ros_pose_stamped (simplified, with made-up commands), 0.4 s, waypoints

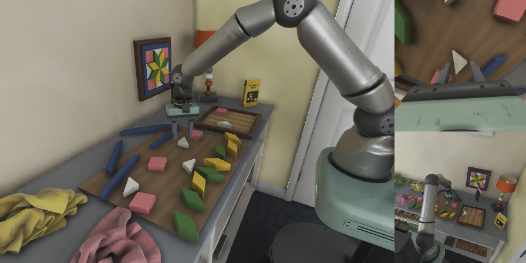R 608 83 48, 0 0 -100, 74 67 0, 46. Base. Camera 246 719 446, 38 -80 -46, -90 -44 3
pose: {position: {x: 0.6084, y: 0.0834, z: 0.0478}, orientation: {x: 0.406, y: 0.914, z: 0.001, w: 0.001}}
gripper: {position: 0.0461}
base: {forward: 0.0000, left: 0.0000, turn_left: 0.000}

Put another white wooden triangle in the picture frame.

pose: {position: {x: 0.6088, y: 0.0831, z: 0.0300}, orientation: {x: 0.406, y: 0.914, z: 0.001, w: 0.002}}
base: {forward: -0.0003, left: 0.0000, turn_left: 0.000}
